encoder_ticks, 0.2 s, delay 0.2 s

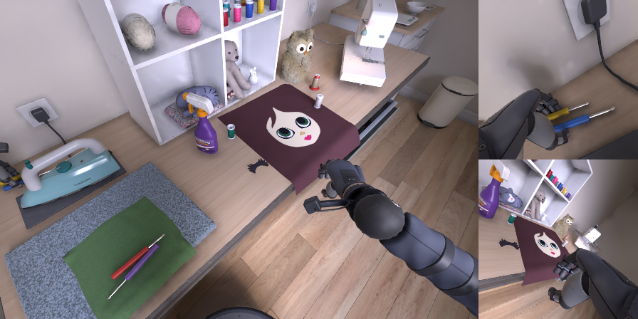R joints 6 50 -31 137 0 -73 58, 463 -225 868, 34 -1 -94, 94 -5 34, 28, tips 15 25 124, 22 68 125, 4 68 125, -13 69 122, -27 71 109. L joints 41 51 -11 28 50 -42 5, 551 730 756, 10 -8 -99, -72 -69 -2, 45, tips 16 -22 124, 20 -80 125, 4 -85 125, -13 -86 122, -28 -88 109. Torso joints 661. Base. Head 0 50. Camera 127 0 1368, 64 0 -77, 0 -100 0
2122,2616,1695,3611,2046,1214,2711,28,15,25,124,22,68,125,4,68,125,-13,69,122,-27,71,109,2510,2627,1923,2369,2615,1575,2100,45,16,-22,124,20,-80,125,4,-85,125,-13,-86,122,-28,-88,109,661,0,0,2048,2048,2618

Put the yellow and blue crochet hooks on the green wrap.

2122,2616,1695,3611,2045,1213,2711,28,15,26,125,22,68,125,4,68,125,-12,68,122,-28,70,109,2469,2637,1929,2420,2614,1566,2135,51,15,-14,125,21,-80,126,4,-80,126,-13,-80,122,-28,-83,109,661,0,0,2048,2048,2616
